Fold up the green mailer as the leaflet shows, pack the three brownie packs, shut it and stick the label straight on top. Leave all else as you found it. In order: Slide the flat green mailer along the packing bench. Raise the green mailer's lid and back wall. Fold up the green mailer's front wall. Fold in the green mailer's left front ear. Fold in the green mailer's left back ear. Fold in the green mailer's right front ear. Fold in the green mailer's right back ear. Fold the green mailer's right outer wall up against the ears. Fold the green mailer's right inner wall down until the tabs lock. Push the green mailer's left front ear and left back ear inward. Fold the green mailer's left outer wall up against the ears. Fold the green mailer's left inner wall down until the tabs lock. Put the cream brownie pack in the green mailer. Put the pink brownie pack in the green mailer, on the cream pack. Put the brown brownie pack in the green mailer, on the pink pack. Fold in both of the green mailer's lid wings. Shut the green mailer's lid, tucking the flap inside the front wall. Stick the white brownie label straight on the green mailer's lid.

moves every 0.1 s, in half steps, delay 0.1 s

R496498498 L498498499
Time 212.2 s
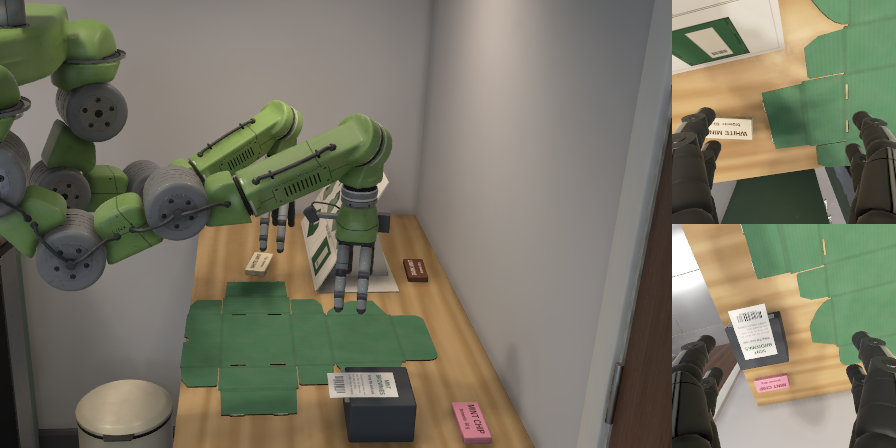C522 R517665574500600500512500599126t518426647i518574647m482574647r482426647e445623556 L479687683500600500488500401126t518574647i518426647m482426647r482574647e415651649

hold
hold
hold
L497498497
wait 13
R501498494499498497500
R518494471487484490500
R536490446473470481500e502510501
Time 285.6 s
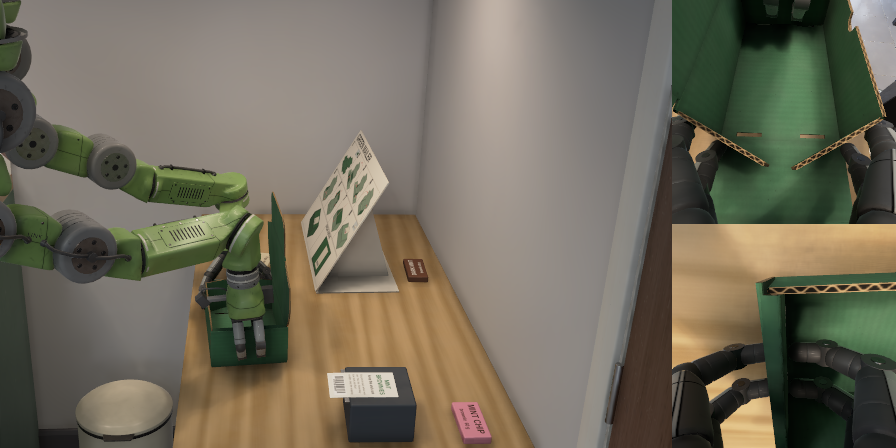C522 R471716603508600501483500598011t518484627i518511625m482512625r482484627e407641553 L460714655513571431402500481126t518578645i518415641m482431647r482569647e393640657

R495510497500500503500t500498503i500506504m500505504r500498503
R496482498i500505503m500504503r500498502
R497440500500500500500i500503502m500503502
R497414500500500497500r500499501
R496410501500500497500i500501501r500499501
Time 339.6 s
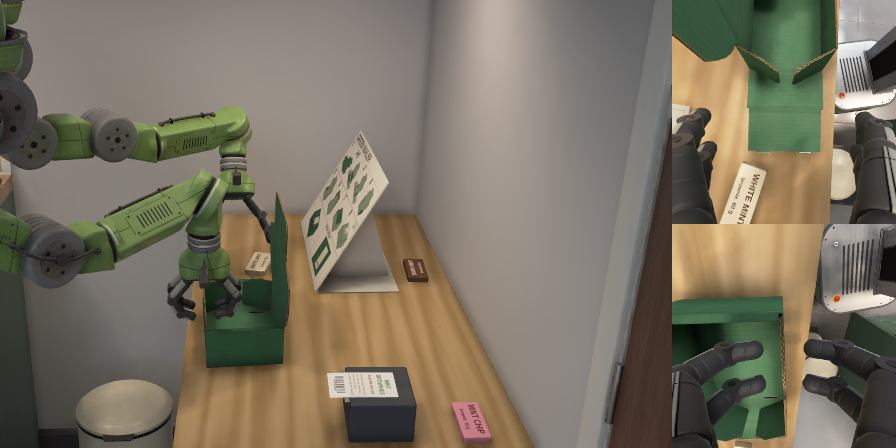C522 R449699608498599511401500484033t518475630i518525630m482525630r482475631e396641546 L456691684507588454401500484126t518575646i518424646m482424646r482576646e393628662

hold
R499520498t500503500i500497500m500498500r500503500 L499508493506500500500t500497500i500504500m500503500r500496500
R500542500t500505500i500495500m500495500r500505500 L500520487511500501500t500492500i500509500m500509500r500491500
R500548500r500505500 L499526483515500503500t500489500i500512500m500512500r500488500
R500540500t500503500i500495500m500495500r500505500 L499526483515500503500t500490500i500512500m500511500r500488500
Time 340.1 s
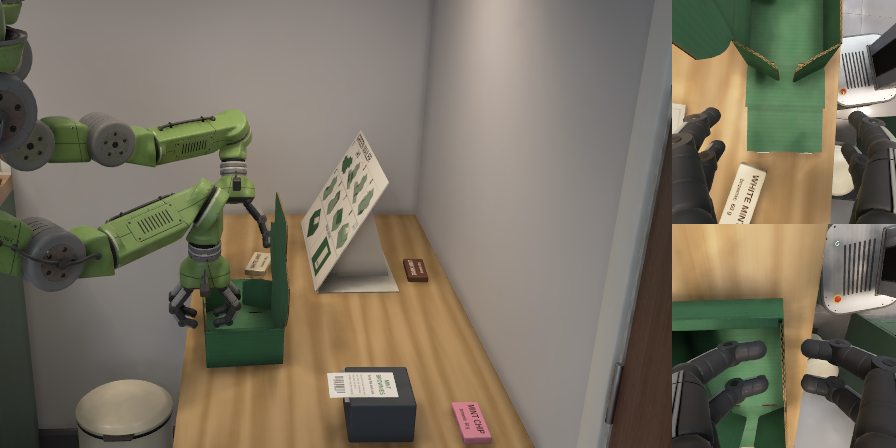C522 R449705609498599510401500484026t518479630i518521630m482522630r482478631e396642546 L456694683507591458401500484119t518568647i518433647m482433647r482567647e392630660

R500528500i500495500m500495500r500505500 L499526483515500503500t500492500i500512500m500511500r500489500
R499514498t500502500i500495500m500495500r500505500 L499524483515500503500t500494500i500512500m500511500r500489500
R499504498t500503500i500495500m500495500r500505500 L498522486514500501500t500495500i500512500m500511500r500488500
R499500498t500503500i500495500m500495500r500505500 L498520488514500501500t500494500i500512497m500511499r500488499
Rt500504500i500495500m500495500r500505500 L498520488513500502500t500493500i500512492m500511495r500488494
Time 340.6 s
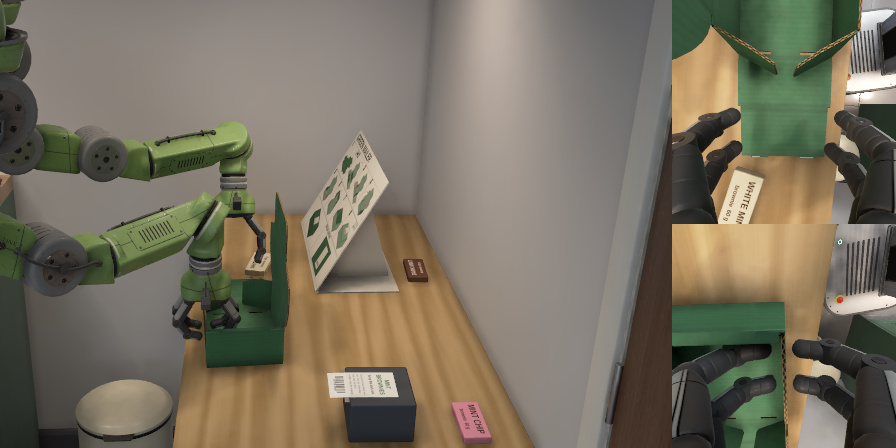C522 R449710609498599511401500484016t518483630i518514630m482515630r482485631e397644547 L456701679505596471401500484087t518555647i518452646m482450647r482549647e390635654

Rt500504500i500495500m500495500r500505500 L500518487511500501500t500491499i500506495m500512489r500489489
Rt500504500i500495500m500495500r500505500 L498516488511500501500t500491498i500505493m500506493r500495493
Rt500504500i500495500m500495500r500505500 L499514490508500501500t500491494m500503494r500498495
Rt500504500i500495500m500495500r500505500 L498514491508500501500t500491490m500501498
Rt500504500i500501500m500499500r500500499 L498512491508500501500t500494498i500504499m500505498r500495498
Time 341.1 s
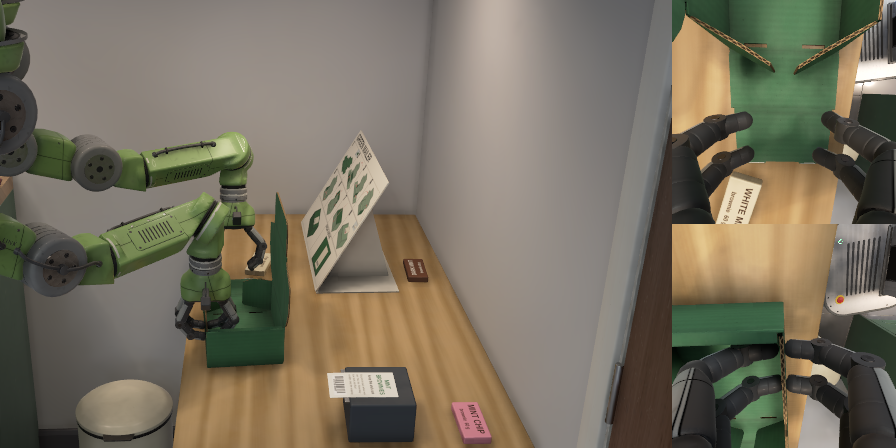C522 R449710609498599511401500484003t518489631i518508631m482508631r482492631e397645547 L456706677503598480401500484061t518541643i518464637m482464637r482536637e388639650

Rt500504500i500501500m500501500r500500499 L498508494t500492501i500512497m500512497r500488497
Rt500502498i500494497m500495497r500506497 Lt500500499i500499500m500499500r500501500
Rt500507494i500484490m500484490r500516491 Lt500499497i500500499m500499500r500501500
Rt500513490i500476483m500477483r500523484 L499498498t500502495i500493501m500493501r500507501
Rt500515489i500476481m500476481r500525481 Lt500501497m500496501r500504501
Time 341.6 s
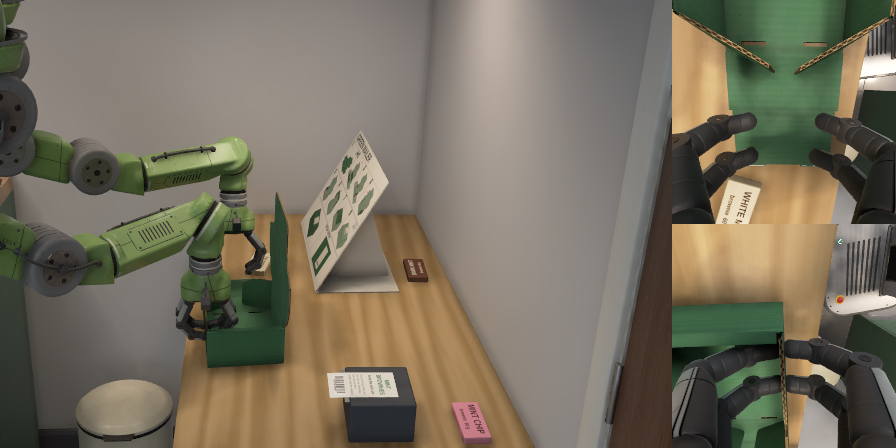C522 R449710609498599511401500484000t518492630i518506630m482507630r482492630e397645547 L456708677503598483401500484051t518535638i518468635m482467635r482533635e388640648

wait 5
R500498497
hold
hold
hold
L504518468
L508534438
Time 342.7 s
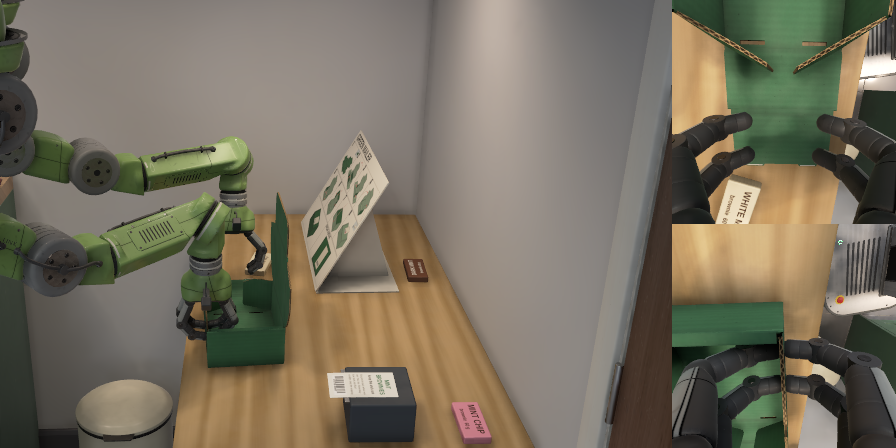C522 R450710609498599511401500484000t518493630i518506630m482507630r482492631e397644547 L456708677503598483401500484056t518536636i518464636m482464636r482536636e388640648

L508528425
L510508428
L510500431500498500500
L508500433
Re501498502 L510500434e496510477
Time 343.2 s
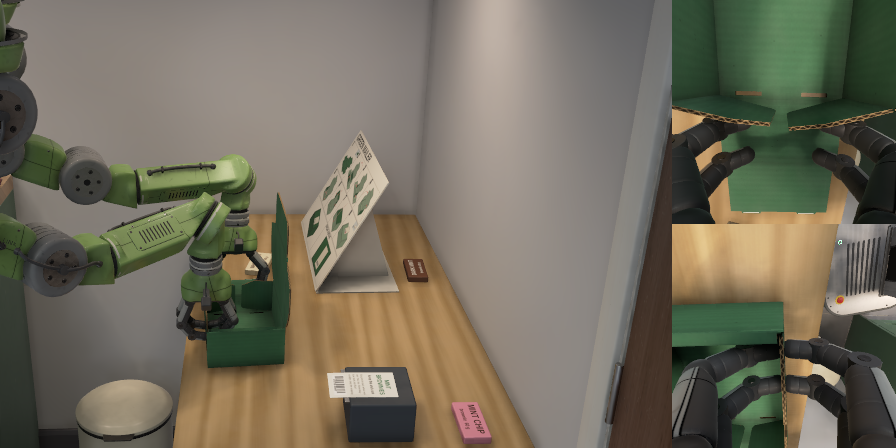C522 R450710609498599511401500484000t518493630i518506630m482507630r482492631e397644547 L458713660502599483401499483056t518536636i518464636m482464636r482536636e386643641

R497496503 L510502434
L504504452
L500500482
hold
R500498503500500500500 Lt500502501
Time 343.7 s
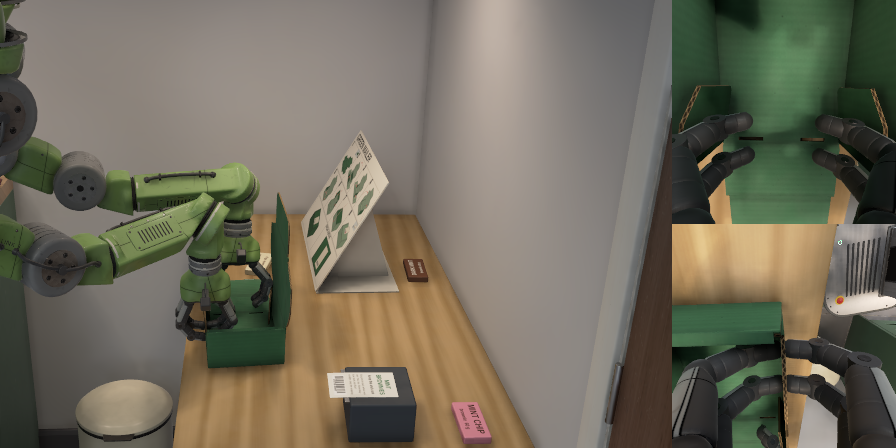C522 R449710608498599511401500484000t518493630i518506631m482507631r482493631e396644546 L461713648502598483401499483054t518535636i518464636m482464636r482536636e385644637

Lt500503501
Ri500475480m500475480 L495500507t500503500
L489498543
L483496582
L482494602502502499500
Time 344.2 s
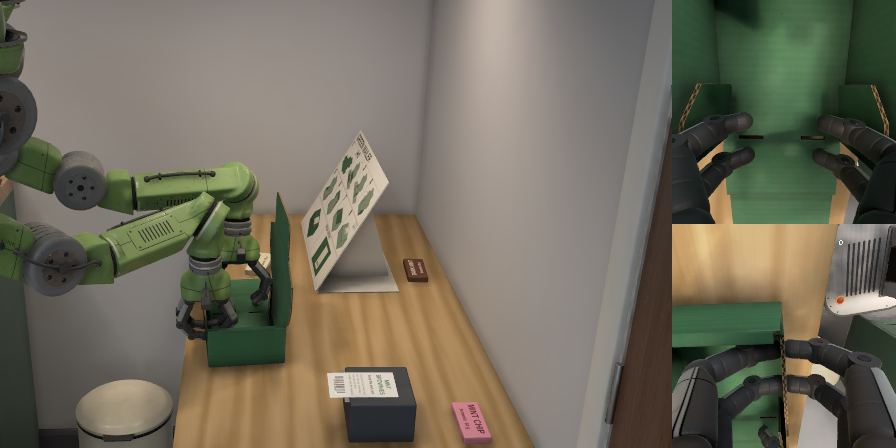C522 R449710609498599511401500483000t518493630i518506631m482507631r482493631e397644547 L460713651502598483401499483056t518537636i518464636m482464636r482536636e385644638

L482494602502510499500t500499500
L484490589504536499500
L488486576509564498500
L489482564512580498500
L489482559512586498500
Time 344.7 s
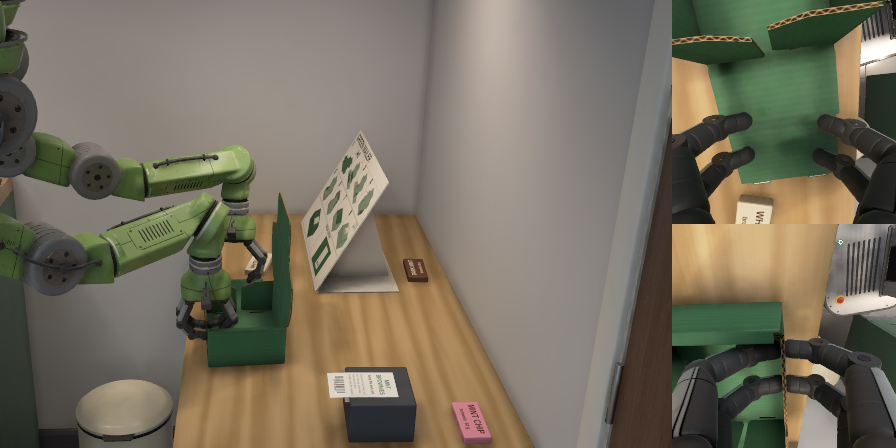C522 R449710609498599511401500484000t518493630i518506631m482507631r482493631e397644547 L456711676499599485400501508056t518537636i518464636m482464636r482536636e389642648

L489482559510588497500
L489482559510588494500
L489482559509588492500
L488486560508586494500
L489494562506580492500
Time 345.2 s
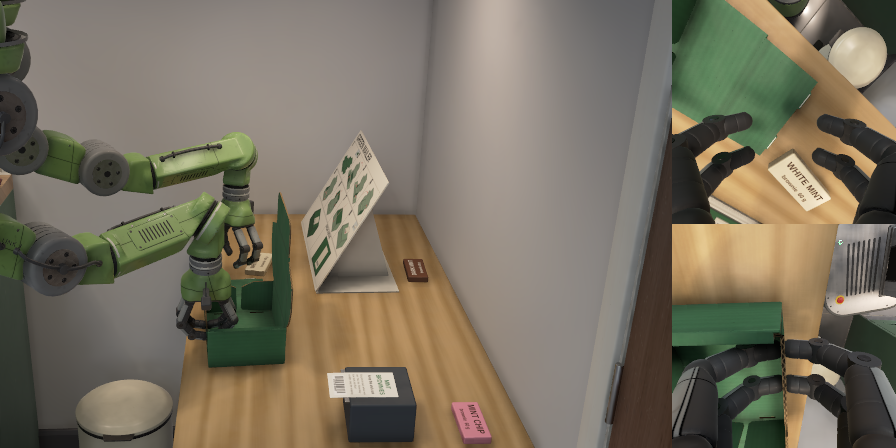C522 R449710609498599511401500484000t518493630i518506631m482507631r482493631e397644547 L453707692496600496436501577056t518536636i518464636m482464636r482536636e391642653

L486508564505572493500
L487536566503546495500
L489558562503522497500
L493546538
hold
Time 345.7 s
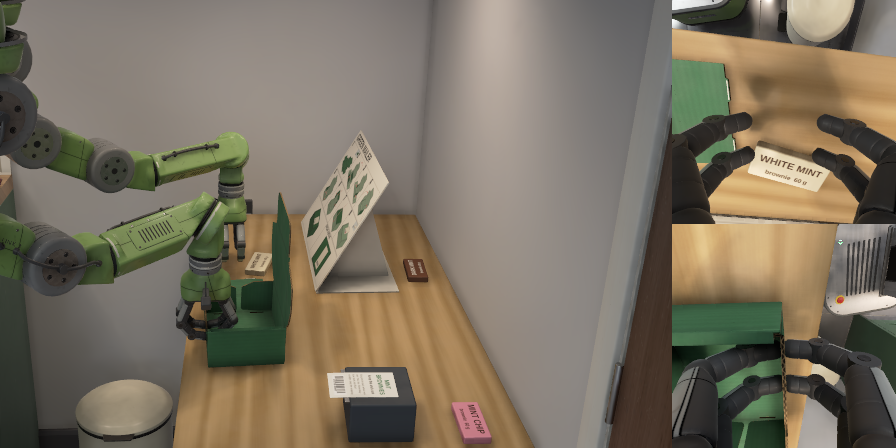C522 R449710609498599511401500484000t518493630i518506631m482507631r482493631e397644547 L451714710500600499483501599056t518536636i518464636m482464636r482536636e392643661

L497500497
hold
hold
hold
R500496494508500501500
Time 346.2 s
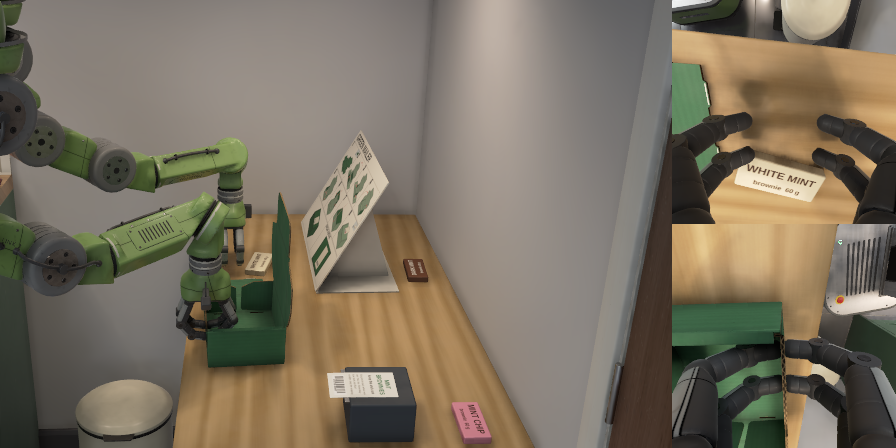C522 R449710609498599511401500484000t518493630i518506631m482507631r482493631e397644547 L450716711500600500483500599056t518536636i518464636m482464636r482536636e392644661

R501492489518500503500
R501490486521500503500
R500492484521500503500
R500492484521500503500
R501492486522500505500
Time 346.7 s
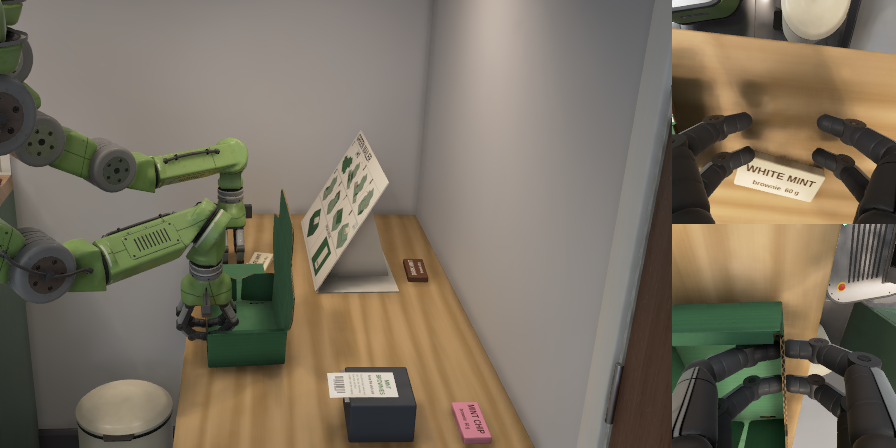C522 R450708607496597524401500484000t518493630i518506631m482507631r482493631e393645542 L450716711500600500483500599056t518536636i518464636m482464636r482536636e392644661

R502492487522500505500 L497498497500498500500
R501494489519500504500 L499498493
R499496490513500502500 L504498471
L509498448
R499500498500500500500 L509498437
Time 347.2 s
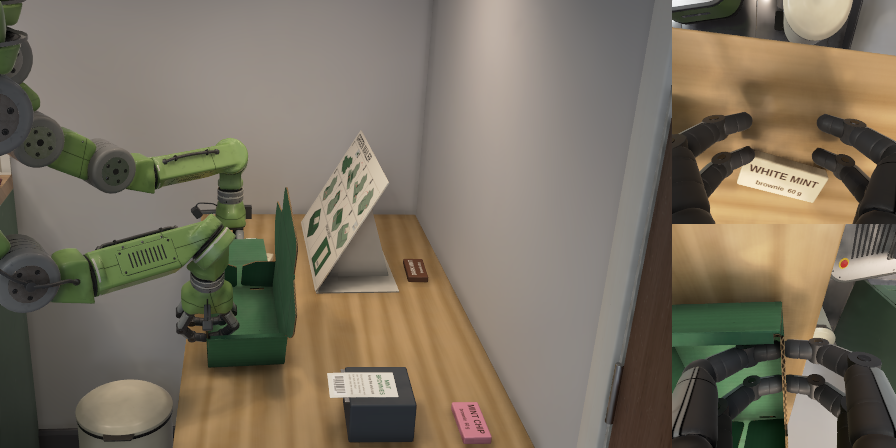C522 R450707605493592539401499484000t518493630i518506631m482507631r482493631e390646537 L450716710500600500482500598056t518536636i518464636m482464636r482536636e392644660

R497502500496500498500 L508498441
R498502504490500498500 L505498462
R498502510485500497500 L502498480
R498502513482500497500 L502498490
R496504511479500497500 L499500490
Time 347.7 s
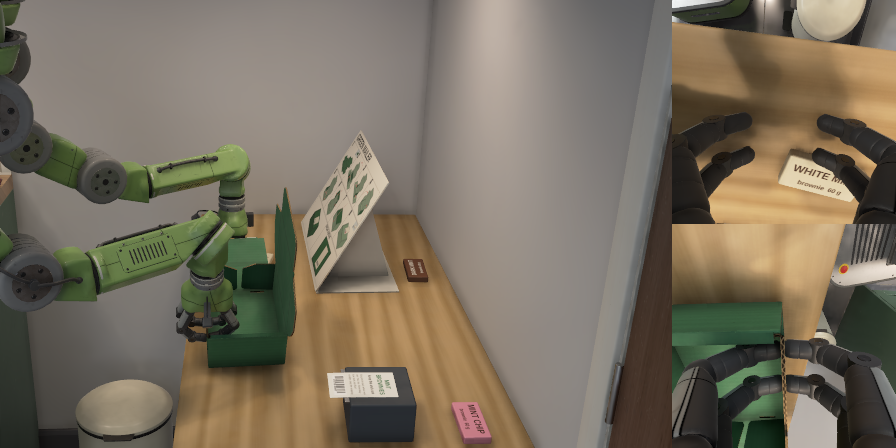C522 R450707606494594534401500484000t518493630i518506631m482507631r482493631e391646539 L452716698500600501482499598056t518536636i518464636m482464636r482536636e389647653

R498504510481500496500 L501496486
R496506508481500496500 L500494482
R495506507481500496500 L503486476
R495506507482500497500 L502480472
R497504505486500499500 L506466466
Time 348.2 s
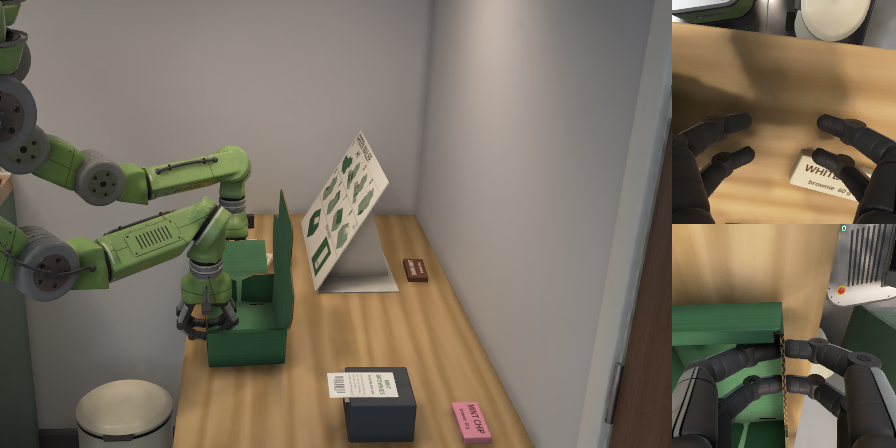C522 R450709608497598517401500484000t518493630i518506631m482507631r482492631e395645544 L453715694500600500482500598056t518536636i518464636m482464636r482536636e389647651

Rt500514489i500475478r500525481 L506454461
L507444452493500498500
L506444442486500496500
L508450435475500492500
L510462431465500490500
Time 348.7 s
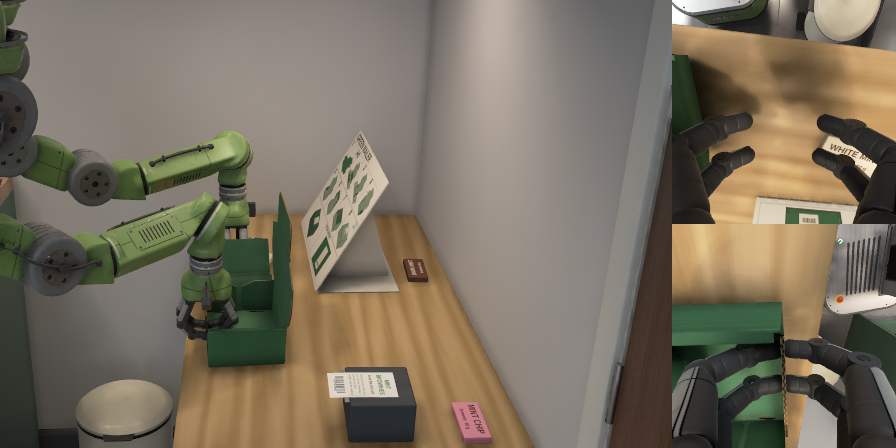C522 R450710609498599511401500484000t518493630i518506631m482507631r482493631e397644546 L455703683502600497482504598056t518536636i518464636m482464636r482536636e387645647

L511476430454500489500
L511488430447498487500
L511500430444498487500
L509510430447498487500
L508518433457498489500
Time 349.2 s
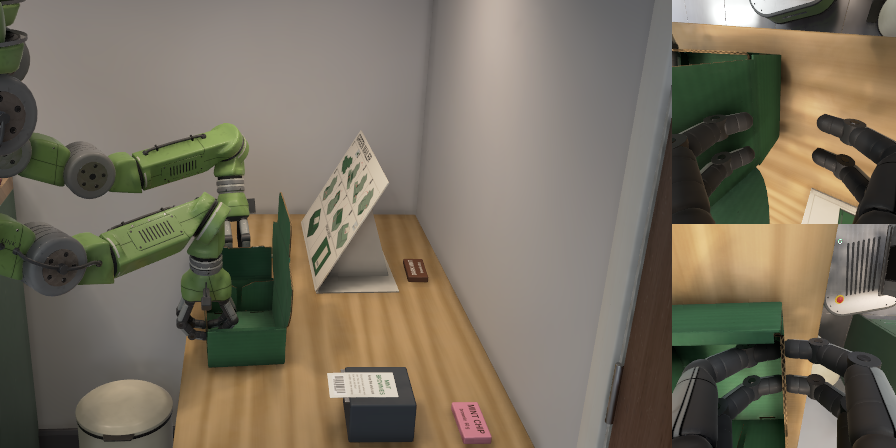C522 R450710609498599511401500484000t518493630i518506631m482507631r482492631e397644547 L459698663513590459484543589056t518536636i518464636m482464636r482536636e385642648

L509524437474498494500i500498500
L507528449504500499500
R498498501 L505528462529500504500i500494502
L500518479527500504500i500494502
hold
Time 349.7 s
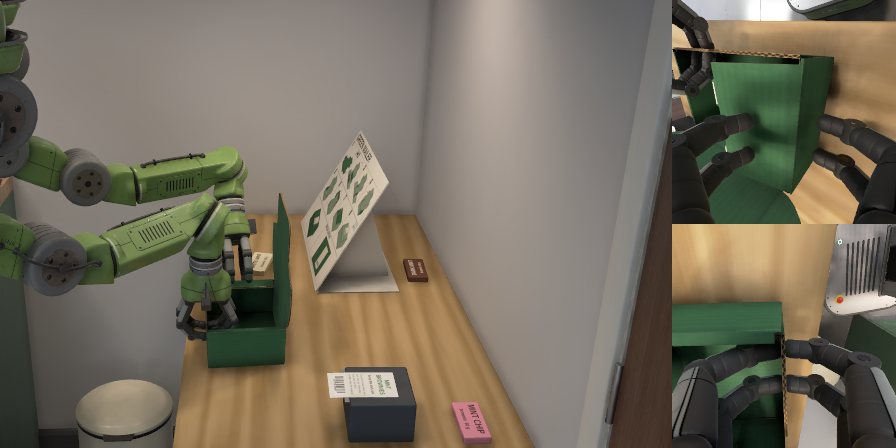C522 R449710609498599511401500484000t518493630i518506631m482507631r482492631e397644547 L461703649516585449485553584055t518536636i518465635m482464636r482536636e384645644

hold
Li500499501
L499502498506498500500i500500501
L499506493518498503500i500501501
L500512487534500506500
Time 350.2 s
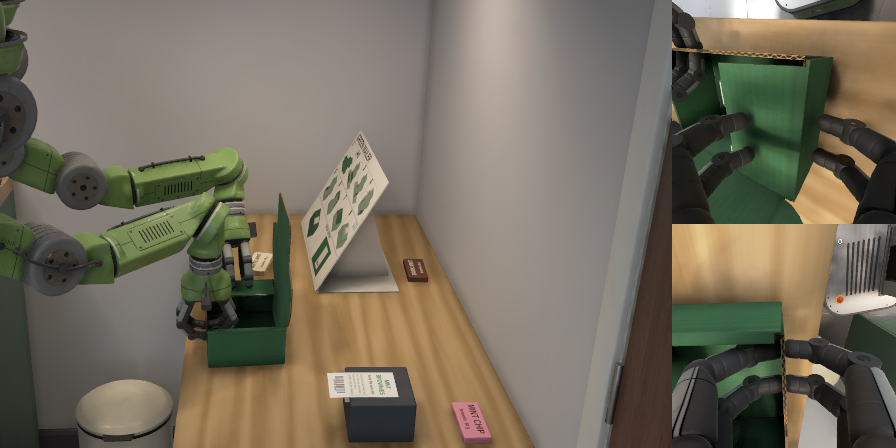C522 R449710609498599511401500484000t518493630i518506631m482507631r482492631e397644547 L461705649515588454484548586059t518536636i518461636m482464636r482536636e383646643

L501516486545500507500i500502500
L501520489549500508500i500502500
L500524494549500508500i500502500
L499526498543500508500
L497516500527500504500i500502500
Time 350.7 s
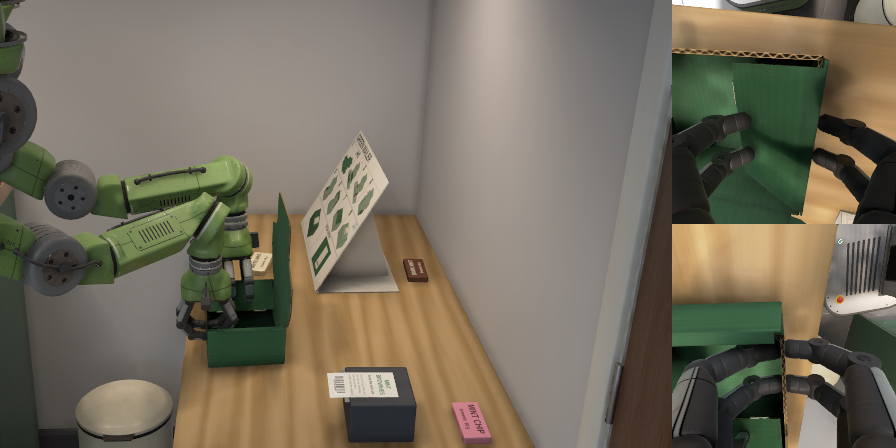C522 R449710609498599511401500484000t518493630i518506631m482507631r482493631e397644547 L461710648509599490482512598057t518536636i518463636m482464636r482536636e381648635

hold
hold
L498502501t500498497i500501500m500503496r500497496
L498506501t500495494m500505494r500495494
L497506503m500505495r500495495
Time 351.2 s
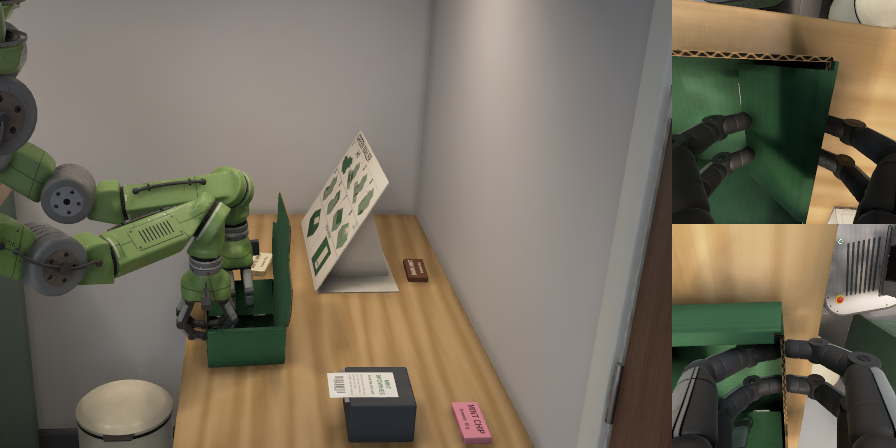C522 R449710609498599511401500484000t518493630i518506631m482507631r482492631e397644547 L461712648507600501482500598056t518536635i518463636m482465635r482535635e381649633

L497504503t500497498m500504498r500496498
L497504503m500504500r500495500
L498504504t500499500m500505500r500495500
L497504505t500498500m500501500r500495500
L497504505t500497500m500500499r500501500
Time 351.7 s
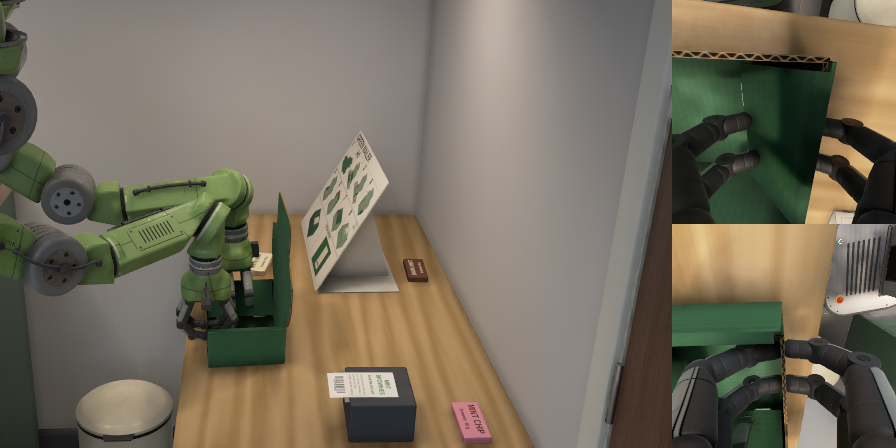C522 R449710609498599511401500484000t518493630i518506631m482507631r482492631e397644547 L461713649507600501482500598051t518531631i518464636m482470631r482528631e381650633

Rt501514490m499475479r499525482 L497504505r500502500
L497502505t500494500
L497502505m500500501
L497502505m500500501
L498500504t500498500
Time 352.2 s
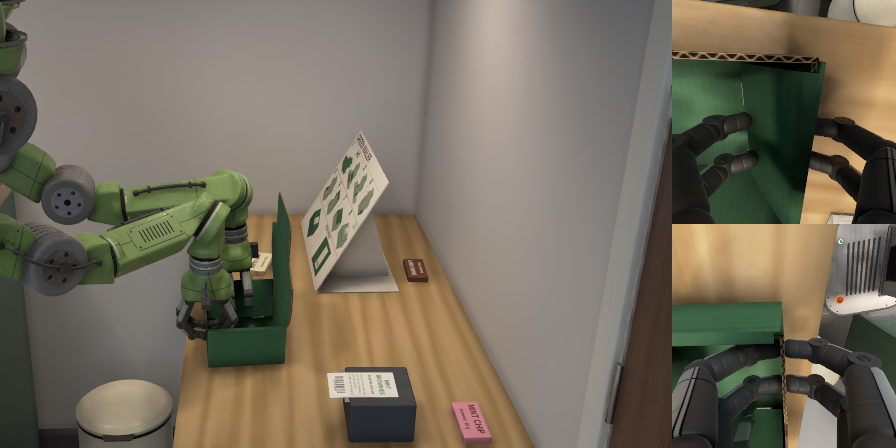C522 R449710609498599511401500484000t519492630i518506631m482507631r482492631e397644547 L461714651507600501482500598044t518524631i518464636m482469630r482528631e381650634

L498500504m500501500
L498500507m500500499
L498500507
hold
Lt500504500i500502500m500502500r500499500
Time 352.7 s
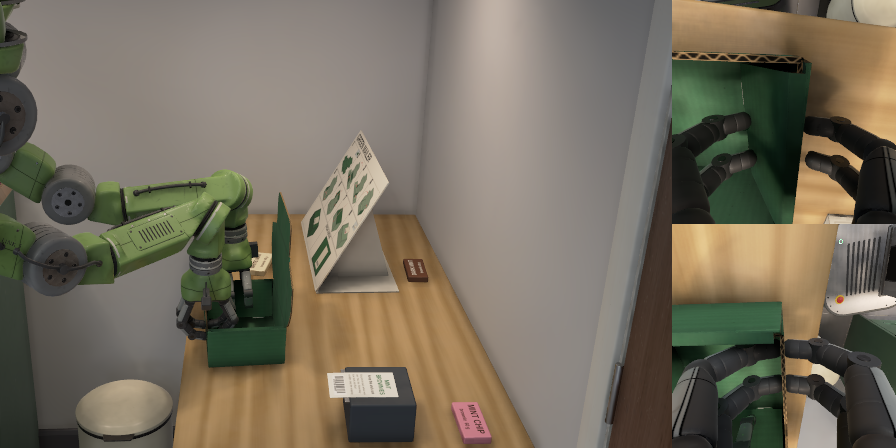C522 R449710609498599511401500484000t519492630i518506631m482507631r482492631e397644547 L460715652507600501482500598043t518522631i518463636m482467631r482528631e381650634

L498498501t500501499i500509499m500507499r500494498
hold
Lm500506498
Li500505498m500504499
Lt500499500r500498500
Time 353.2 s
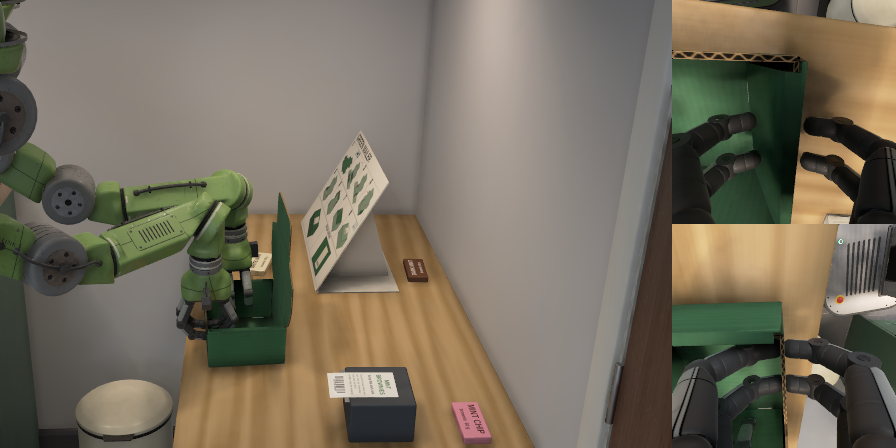C522 R449710609498599511401500484000t519492630i518506631m482507631r482492631e397644547 L460715652507600501482500598040t518524630i518468636m482471630r482523629e381650634

Li500503498m500503499
Lt500499500i500503498m500503499
Lt500498500i500503497m500504499r500499500
Li500503497r500499500
Lr500498499
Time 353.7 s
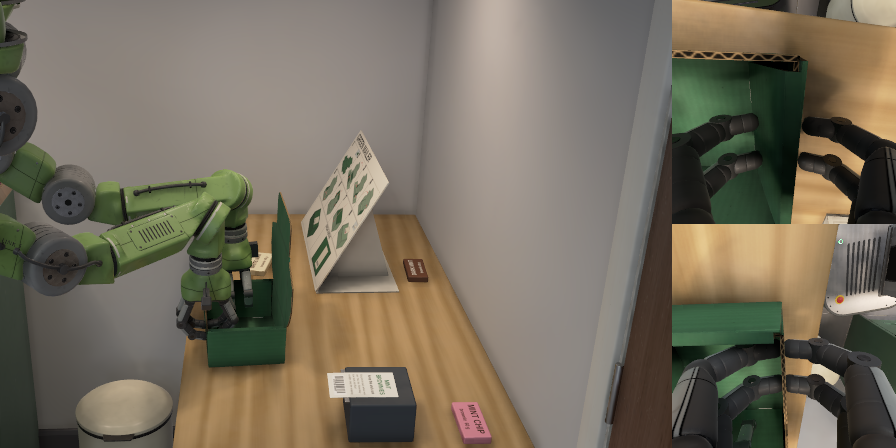C522 R449710609498599511401500484000t519492630i518506631m482507631r482492631e397644547 L460715652507600501482500598035t518522630i518471634m482473630r482521629e381650634

Lt500497499i500503496m500505499r500497499
Lr500497500
Lm500505499
Lt500499500i500502499m500505499
Lt500499500r500499500
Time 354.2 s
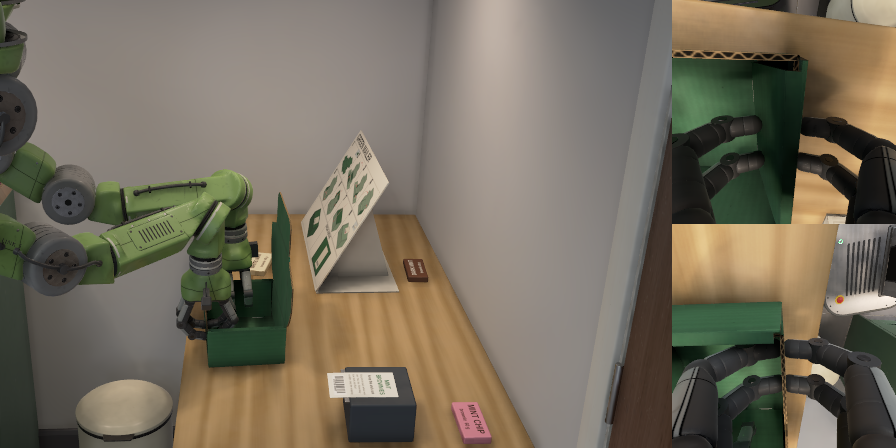C522 R449710609498599511401500484000t519492630i518506631m482507631r482492631e397644547 L460715652507600501482500598029t518519629i518474629m482475630r482518629e381650634

Lt500499500i500502500m500505499r500499500
Lt500498500m500505499r500498500
Li500502500
Lt500498500i500503500m500506498r500498500
Lt500498499i500504499m500507497r500497499
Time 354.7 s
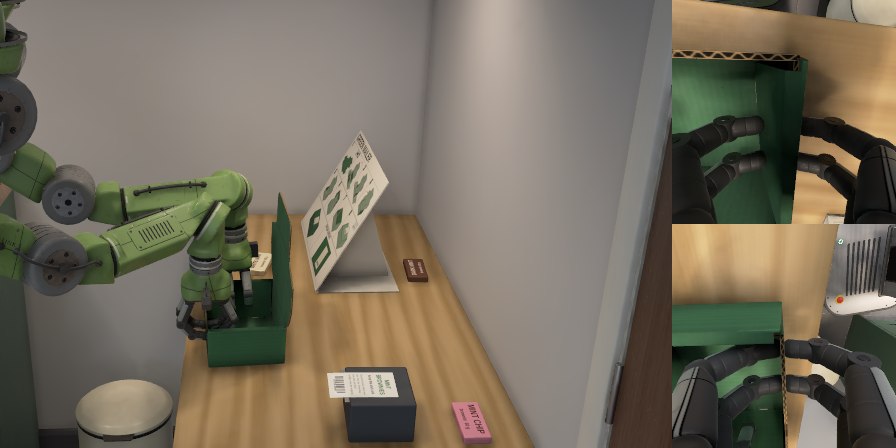C522 R449710609498599511401500483000t519492630i518506631m482507631r482492631e397644547 L460715652507600501482500598025t518517629i518475629m482476630r482516629e381650634

Lt500497499i500504498m500508497r500496498
Lt500497499i500505498m500508497r500495498
Lt500496499i500505498m500509497r500495498
Li500506499r500494498
Lt500496498i500506498m500510496r500493497
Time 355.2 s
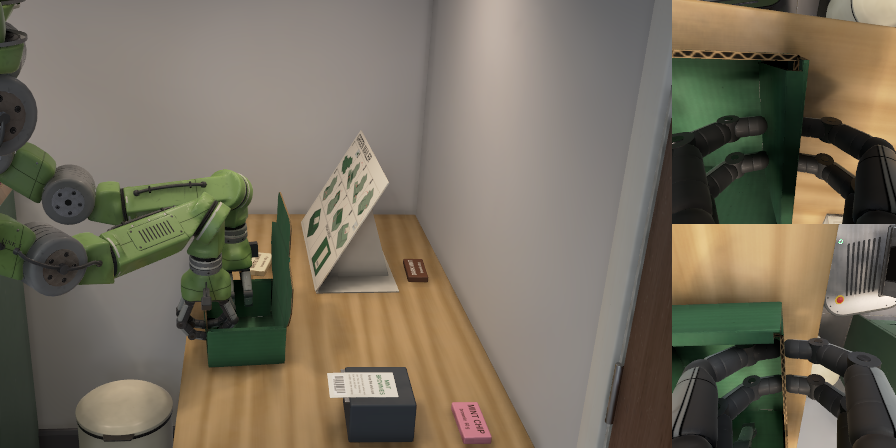C522 R449710609498599511401500483000t519492630i518506631m482507631r482492631e397644547 L460715652507600501482500598020t518514629i518478628m482479629r482514628e381650634

Lt500496498i500507498m500511496
Lt500495498i500508497m500511495r500492496
Lt500495497m500512494
Lt500494497i500509496m500513494r500490495
Li500510496
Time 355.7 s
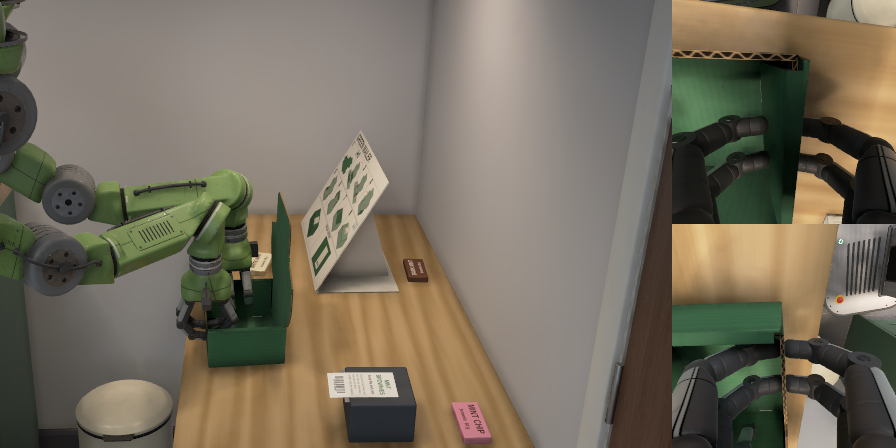C522 R449710609498599511401500484000t519492630i518506631m482507631r482492631e397644547 L460715652507600501482500598018t518514629i518479629m482480630r482514628e381650634

Lt500493496i500510495m500514493r500489494
Li500511495m500515492r500488494
Lt500492496i500512495m500516492
Lt500492495i500513494m500517491r500487493
hold
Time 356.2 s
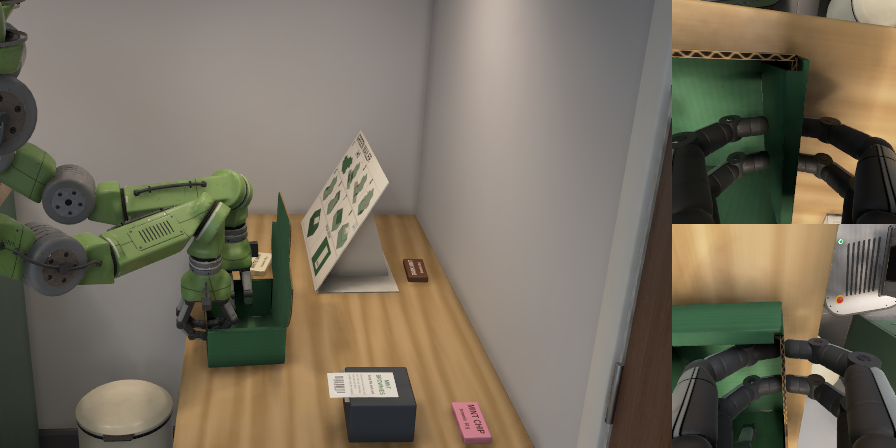C522 R449710609498599511401500484000t519492630i518506631m482507631r482492631e397644547 L460715652507600501482501598017t518513629i518480629m482480630r482513628e381650634

Lt500491495i500512494m500516491r500486492
Lt500492495r500486492
Lm500513493
R498498501499500498500 L499498496t500489495i500509497m500515493r500484492
L499504496i500510496r500483491
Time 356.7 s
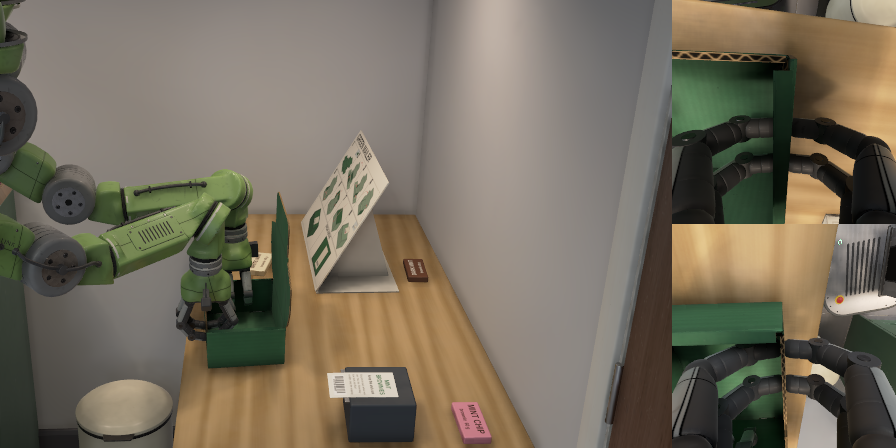C522 R449710608498599511401500484000t519493630i518506631m482507631r482492631e396644546 L460715653507600501482500598006t518509627i518488625m482487627r482509626e381650634

L499508496t500489494i500511495m500516491r500483490
L499514496i500513493m500518489r500483488
R500498503 L497520497i500512494m500517490r500483489
L497526497i500511495m500516491r500484490
L497530497t500491495i500512494r500485491
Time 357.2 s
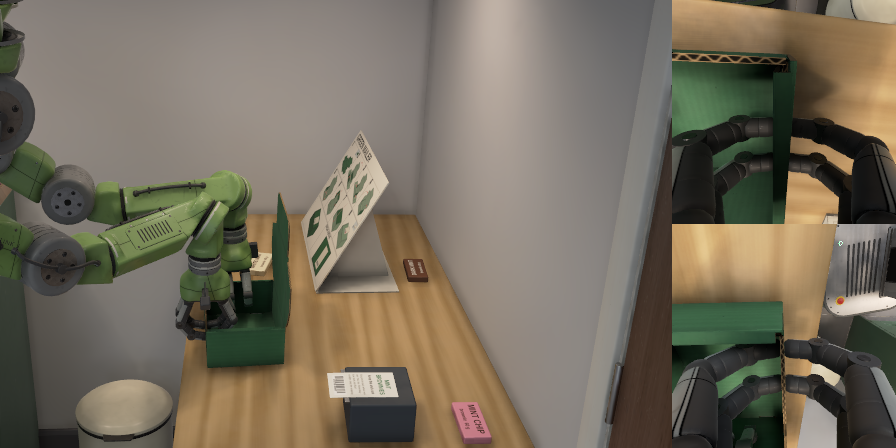C522 R449710608499599510401500484000t519493630i518506631m482506631r482492631e397644547 L461715653508600501483500599005t518508627i518487626m482487628r482508627e381650634

L496530495
L496530495i500513493m500518490r500485491
Lt500490495i500514493r500484490
Lm500519490r500483490
L496528495t500491495i500513494m500517491r500485492
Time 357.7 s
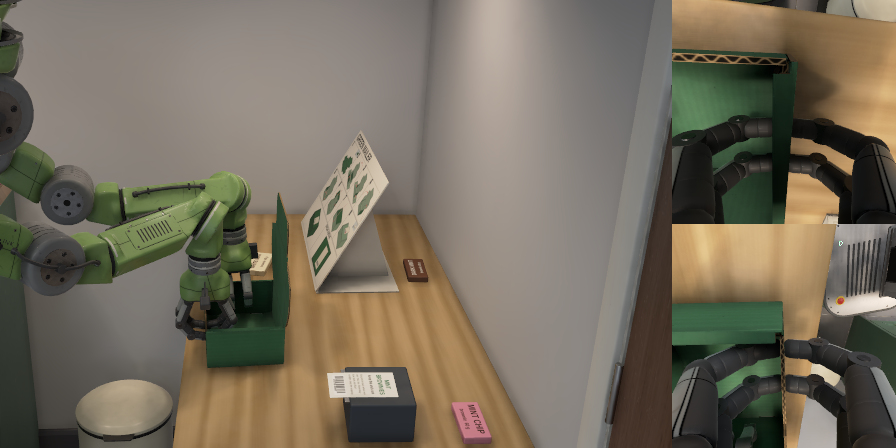C522 R449710608499599510401500484000t519493630i518506631m482506631r482492631e397644547 L461716653509600501483500599005t518508627i518487626m482487627r482508626e381651634

L496522495t500496498i500506498m500508497r500493497
L496512495t500501500i500501500m500501500r500499500
L496504495t500501500i500499500m500499500r500501500
Rt499514489i501475477m501476478r501525482 L497496497t500502500i500498500m500498500r500501500
L497488497t500502500i500497500m500497500r500502500
L496484498t500505501i500495500m500495500r500504500
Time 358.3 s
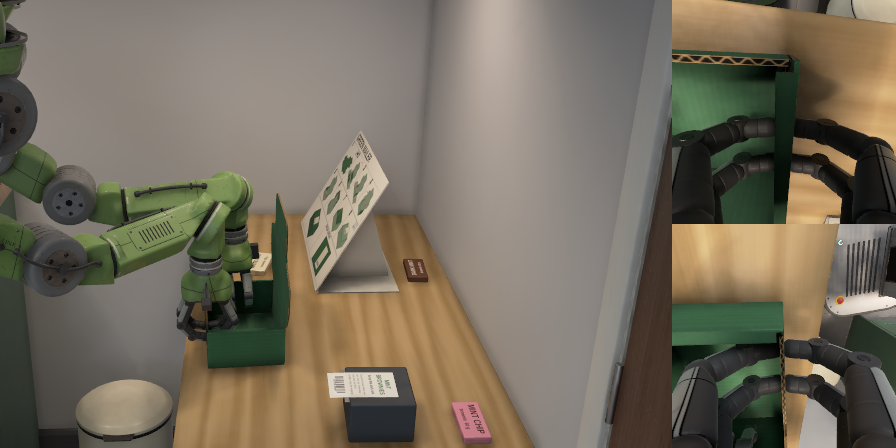C522 R450710608498599511401500484000t519493630i518506631m482506631r482492631e397644547 L461716653507600501482500598008t518511627i518486626m482486627r482510627e381650634

L496462498t500512503i500490503m500491502r500513502
L499434498t500513503i500492504m500493503r500515503
R501498492 L501418510501496502500t500508502r500509502
R503500482500498500500 L502414530501488502500t501502501r500503502
R509500464500494500500 L504430557498472501500m500499501
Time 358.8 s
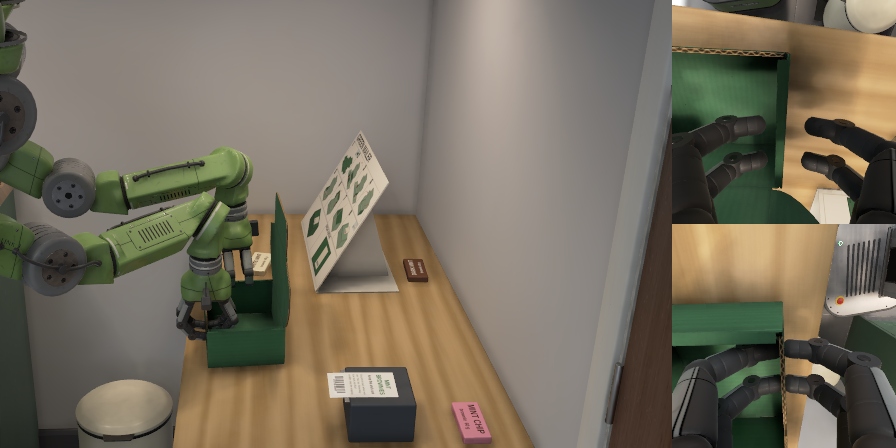C522 R450710608498599510401500484000t518493630i518506631m482506631r482492631e397644547 L461701654507600502480500598032t518525630i518477630m482477630r482524630e381647634

R515498443500492500500 L507452583497456503500t500499500i500500501
R520498431500490500500 L509466597498446504500
R522500427500490500500i501475478m501476478r501525482 L510472599498442504500
R520500425499490498500 L512476597497442503500
R519500426499490498500 L510476596498444501500
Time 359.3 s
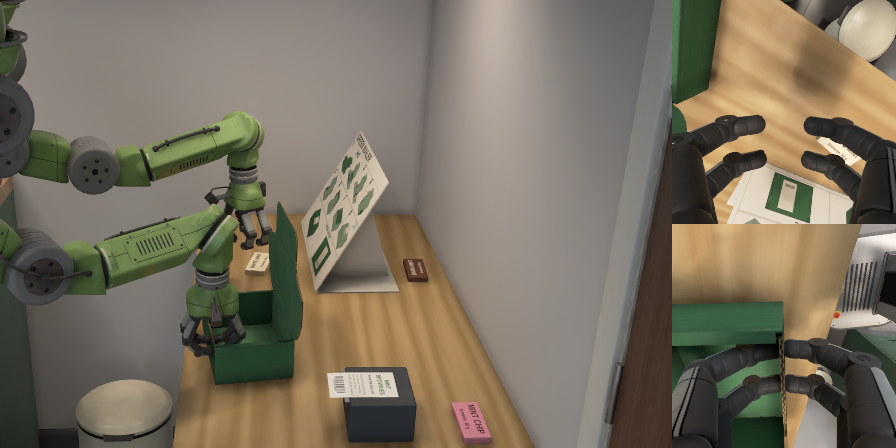C522 R455710592497599511403500476000t518493630i518506631m482506631r482492631e394645541 L463690677504600501441501580031t518524631i518476631m482476631r482524631e390638643

R511500451499492498500 L505482564501462502500
R503500479 L501490526503484500500
R499498496 L498498501502496499500
hold
hold
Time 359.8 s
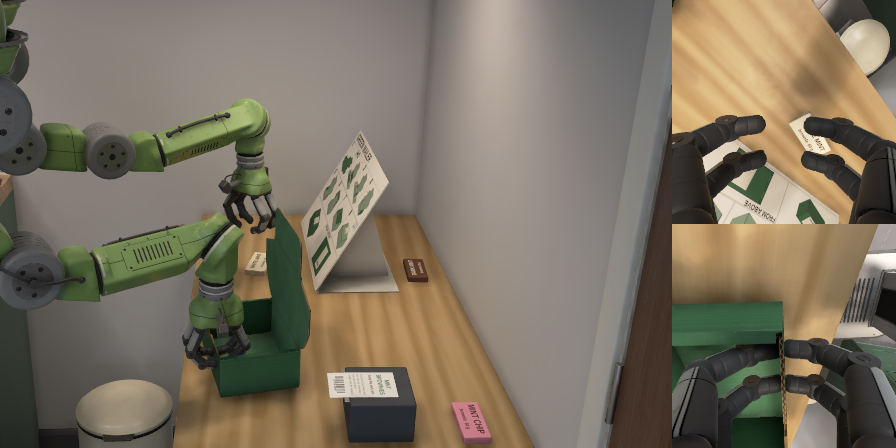C522 R457710584497599510404500471000t518492630i518506631m482506631r482492631e392645538 L465687688503600502424501565031t518524631i518476631m482476631r482524631e395633650

Lt500504504i500496504m500496504r500504504
Lt500514511i500482513m500482513r500517513
Lt500532516i500464516m500464516r500535516
Lt500538512i500462511m500462511r500537511
Lt500533504i500470503m500470503r500530503
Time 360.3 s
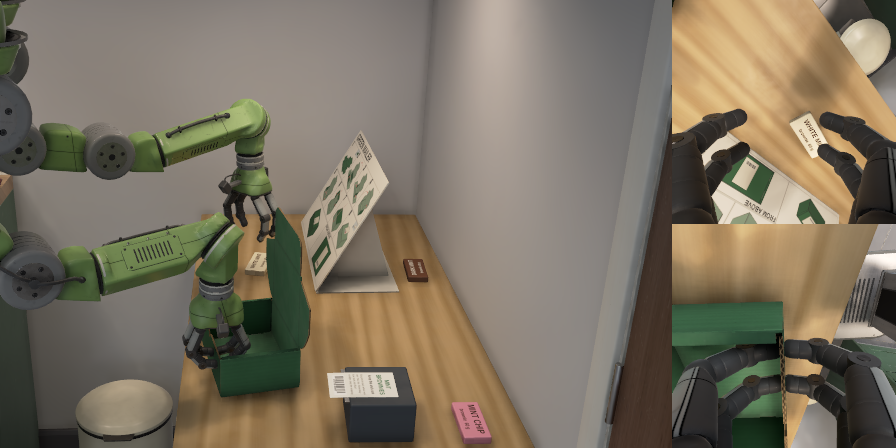C522 R457710584497599510404500471000t518493630i518506631m482506631r482492631e392645538 L465687688503600502424501565067t518541643i518457644m482457644r482543644e395633650

Li500484499m500484499r500516499
hold
hold
Rt500512491i501478482m501478482r501522485 L499494514500490500500t500498500i500501500m500501500r500499500
Rt500505497i500490494m500490494r501510495 L500490531498480501500t500492500i500507500m500507500r500493500
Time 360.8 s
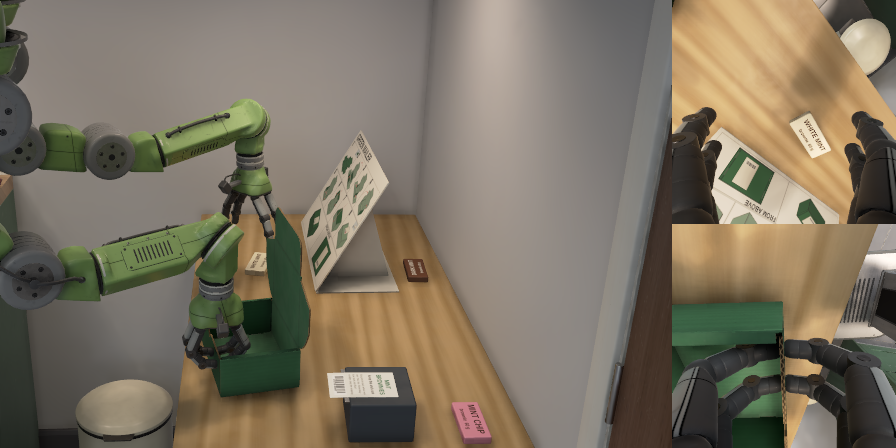C522 R457710584497599510404500471000t518492630i518506631m482506631r482492631e392645538 L465687688503600502423501564126t518573647i518427647m482427647r482573647e395633650

Rt500499500i500499500m500499500r500501500 L502488540498474501500t500489500i500512500m500511500r500489500
Ri500501500m500501500r500499500 L504488539498474501500t500490499i500511499m500510499r500490499
Rt500498500i500502500m500502500r500498500 L502488540500474500500t500493499i500510499m500510499r500490499
R499492498t500498499i500502499m500502499r500498499 L502486540500472500500t500495500i500511500m500511500r500489500
R497458497500502500500t500496499i500505499m500505499r500495499 L502486546498468501500t500495500i500511500m500511500r500489500
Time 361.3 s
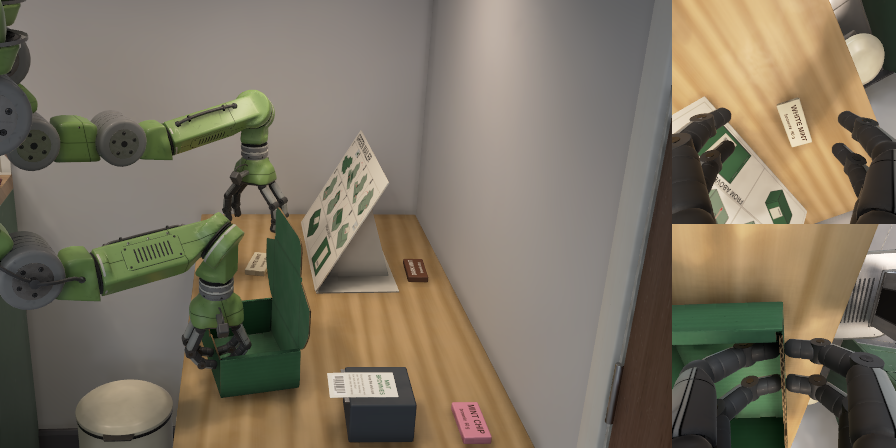C522 R457710584497599510404500471002t518490631i518508631m482508631r482490632e392645538 L466685699501600501411501545100t518559647i518443646m482442647r482558647e399628656

R498424494501508502500t500491500i500511499m500511499r500490499 L504484551498466501500t500494500i500505500m500505500r500495500
R500418482504534502500t500486501i500515500m500515500r500486500 L502486546500470500500t500493500i500504500m500504500r500496500
R501428467506562500500i500512500m500512500 L501488536500476500500t500501500i500505500m500505500r500495500
R501438457508580501500t500494501e469480482 L500490521501484502500t500491501i500521499m500521499r500479499
R501444455510586499500 L499490514503490500500t500498500i500500501m500501500r500499500
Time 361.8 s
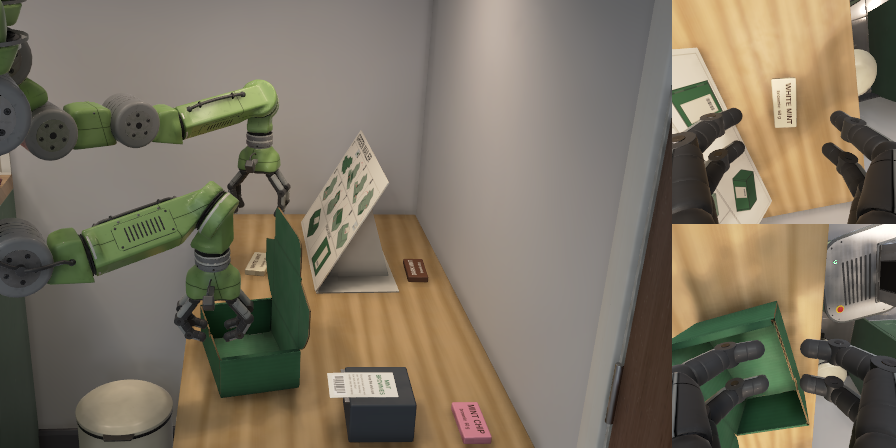C522 R457692579501599514400501502032t518475631i518523631m482523630r482476631e389639536 L467682711500600500402500520083t518553647i518454647m482453647r482547647e404621665

R501448455509586498500t500500499 L500494506502494499500t500497499i500494500m500495500r500505500
R501448457506586498500
R501448457506586498500
R501448457506586495500
R501448457505584493500
